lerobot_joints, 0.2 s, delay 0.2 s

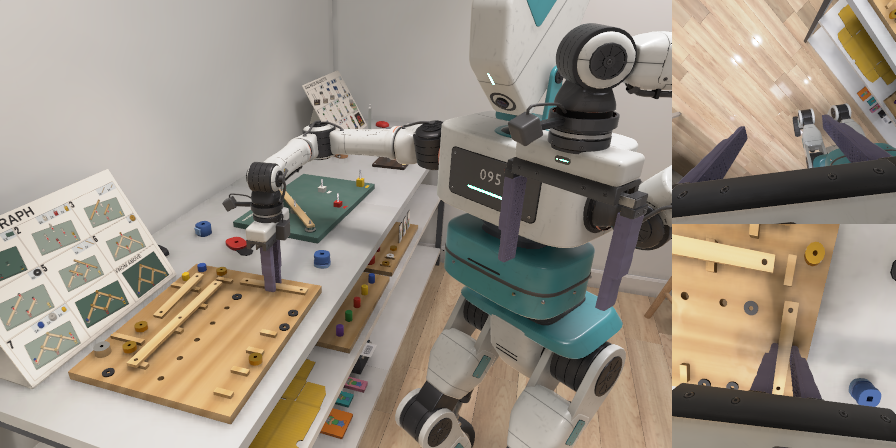R joints 76 68 -77 106 -95 91 91, 432 -352 812, 0 0 -100, -80 -61 0, 21. L joints -9 138 37 105 -38 94 -143, 349 268 1107, 0 0 -100, 0 -100 0, 128. Torso joints 271. Base. Camera 884 574 1442, -51 -75 -43, -82 57 -2
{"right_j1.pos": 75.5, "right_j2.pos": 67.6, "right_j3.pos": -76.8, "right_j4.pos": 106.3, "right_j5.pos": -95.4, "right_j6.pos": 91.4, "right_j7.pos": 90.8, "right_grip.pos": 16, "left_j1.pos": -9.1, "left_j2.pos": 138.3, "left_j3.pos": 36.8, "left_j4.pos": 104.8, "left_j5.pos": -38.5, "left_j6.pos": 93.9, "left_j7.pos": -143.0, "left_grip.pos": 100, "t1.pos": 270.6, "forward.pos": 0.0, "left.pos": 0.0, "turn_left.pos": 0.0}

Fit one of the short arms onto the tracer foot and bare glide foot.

{"right_j1.pos": 78.5, "right_j2.pos": 67.5, "right_j3.pos": -74.6, "right_j4.pos": 106.5, "right_j5.pos": -93.0, "right_j6.pos": 95.8, "right_j7.pos": 90.9, "right_grip.pos": 0, "left_j1.pos": -9.1, "left_j2.pos": 138.3, "left_j3.pos": 36.8, "left_j4.pos": 104.8, "left_j5.pos": -38.5, "left_j6.pos": 93.9, "left_j7.pos": -143.0, "left_grip.pos": 100, "t1.pos": 270.6, "forward.pos": 0.0, "left.pos": 0.0, "turn_left.pos": 0.0}
